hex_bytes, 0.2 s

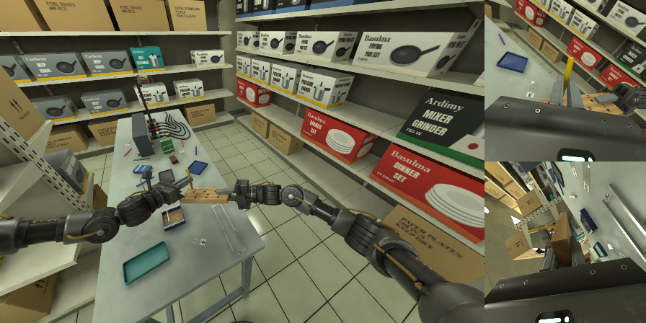R -90 518 427, -98 17 13, 12 95 -30, 20. L -218 468 462, 53 19 83, 84 -25 -48, 9. Base. Camera 1485, 0 63 78, 100 0 0

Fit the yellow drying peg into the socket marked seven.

800800800800800800FFF7F78048037FB8117E9FEF800800800
